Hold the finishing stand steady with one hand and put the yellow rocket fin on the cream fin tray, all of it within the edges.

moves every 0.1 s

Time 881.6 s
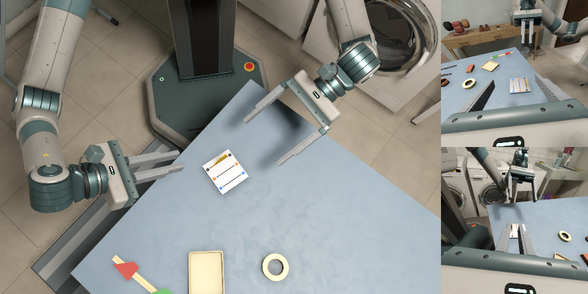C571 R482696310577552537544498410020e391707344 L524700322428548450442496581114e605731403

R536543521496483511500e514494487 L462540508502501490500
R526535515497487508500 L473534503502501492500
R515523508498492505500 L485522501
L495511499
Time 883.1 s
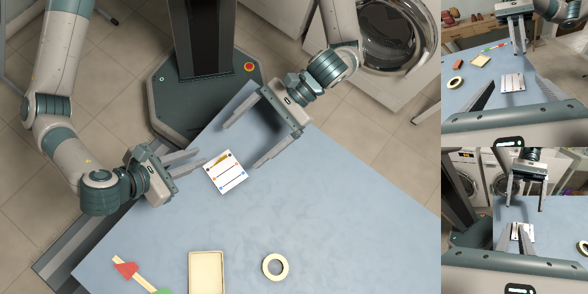C571 R491707315565561545557500418020e398706339 L515711323432555452443500582114e597734402

hold
R506510498 L506510499
R512520498 L511520498
R519531500 L513531496
R522536502 L510537493501500499500
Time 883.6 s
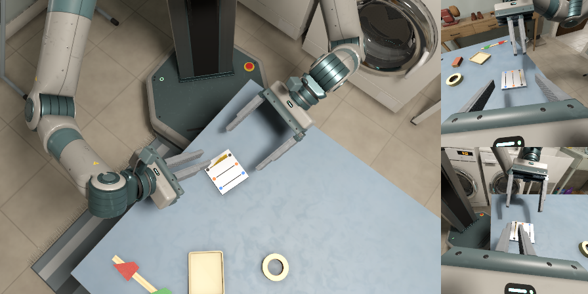C571 R494711315565560546557500418020e401708340 L517715323432555452443500582114e599735407

R523538506 L499537489
R522535509 L488534486
R519528510 L483526486500500500500
R515520509 L485519489
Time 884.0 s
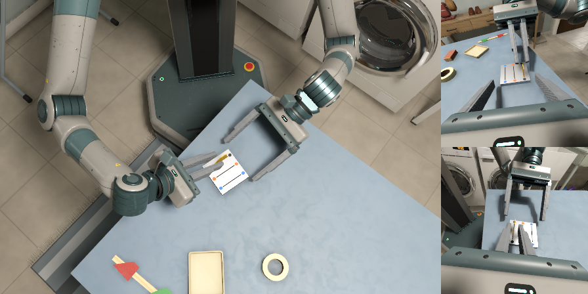C571 R502724319565560546557500418020e405714344 L515728319432556453443500582114e596738410

R510512505 L491512492
R506507502 L495507495
R503504500 L497504497
hold
